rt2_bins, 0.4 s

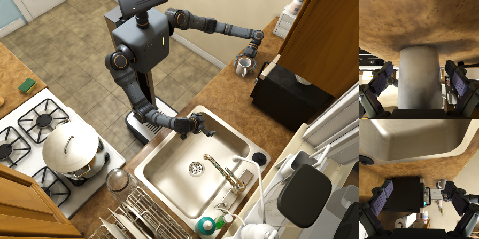R 586 -109 1087, 17 67 -72, -97 25 0, 106. L 478 437 943, 16 -77 -61, 98 21 0, 106. Camera 826 -609 2156, -30 35 -89, 75 66 1

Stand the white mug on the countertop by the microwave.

0 128 128 128 128 128 128 0 124 150 146 128 128 128 0
